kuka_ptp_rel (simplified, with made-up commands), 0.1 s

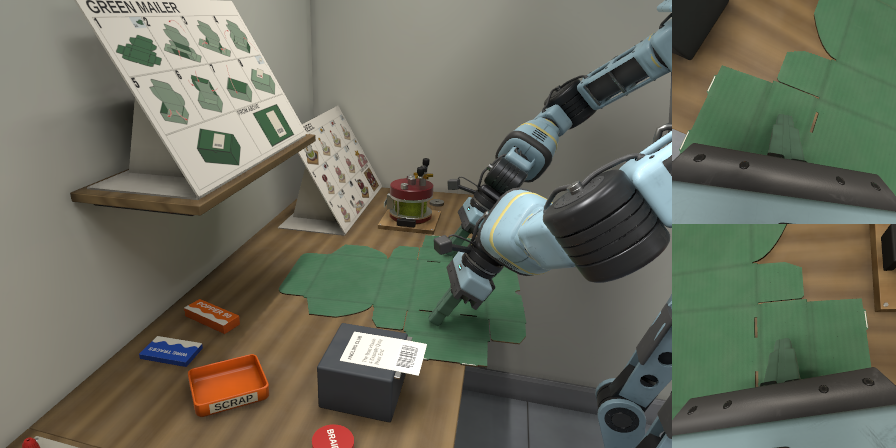R joints 57 39 -91 97 21 -53 69, 458 -165 768, 51 12 -85, 23 -97 0, 0. L joints 61 28 -98 95 20 -72 100, 448 138 768, 51 11 -85, 23 -97 1, 0. Torso joints 514. Base. Camera 363 966 1286, 29 -88 -38, -95 -31 -2

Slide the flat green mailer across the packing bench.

R: PTP_REL {A1 -0.80, A2 0.65, A3 0.06, A4 1.65, A5 -1.19, A6 -0.85, A7 0.82}
L: PTP_REL {A1 -0.22, A2 0.20, A3 -0.05, A4 0.63, A5 -0.33, A6 -0.38, A7 0.30}
L: GRIP(0.5)
